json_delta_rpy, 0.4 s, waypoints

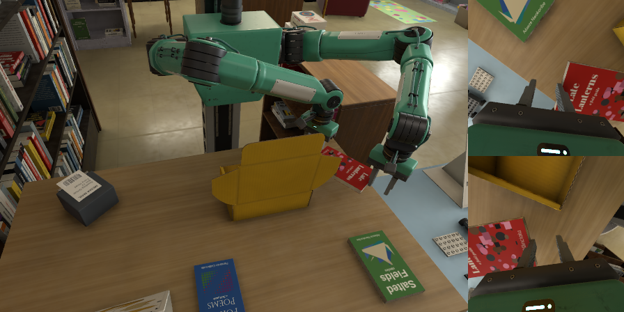R 455 187 99, -1 -1 -100, -85 -52 2, 40. L 657 310 101, 2 1 -100, -85 -53 -2, 39. Base. Camera 1120 -268 750, -71 20 -67, 25 97 3

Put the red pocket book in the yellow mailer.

{"right": {"position": {"x": 16.2, "y": -63.5, "z": 20.4}, "rotation": {"roll": 0.7, "pitch": -0.6, "yaw": 17.2}, "grip": 0.38}, "left": {"position": {"x": -38.5, "y": -16.9, "z": 18.1}, "rotation": {"roll": -0.5, "pitch": 0.9, "yaw": 17.2}, "grip": 0.38}, "base": {"forward": -0.1, "left": -0.1, "turn_left": 0.0}}
